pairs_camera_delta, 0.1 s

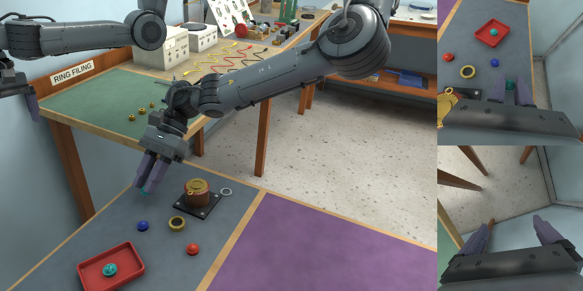R -512 -56 810, 2 91 42, -57 36 -74, 94. L -159 86 697, -40 91 -14, -84 -31 44, 23. Base. Camera 515, 1 -82 -57

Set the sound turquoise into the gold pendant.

R: position x=+1 y=+0 z=+0 | L: position x=+23 y=-26 z=-20 rotation rx=-0.1 ry=+6.4 rz=+4.5 grip=-10 | base forward=+0 left=+0 turn_left=+0.0
